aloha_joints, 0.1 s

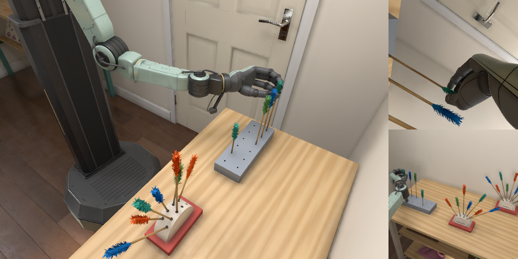R joints -19 15 75 -95 35 8, 716 338 981, 95 29 -8, -29 96 3, 12, tips 19 40 149, 28 71 150, 5 72 150, -16 71 146. Torso joints 724. Base. Camera 1019 -400 1492, -50 54 -68, 73 68 1
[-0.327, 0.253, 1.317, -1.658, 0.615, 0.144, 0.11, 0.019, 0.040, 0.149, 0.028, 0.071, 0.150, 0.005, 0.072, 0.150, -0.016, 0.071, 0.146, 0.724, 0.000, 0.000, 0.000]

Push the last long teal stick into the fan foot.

[-0.333, 0.243, 1.379, -1.731, 0.614, 0.218, 0.00, 0.019, 0.044, 0.148, 0.027, 0.069, 0.150, 0.005, 0.072, 0.150, -0.016, 0.069, 0.145, 0.724, 0.000, 0.000, 0.000]
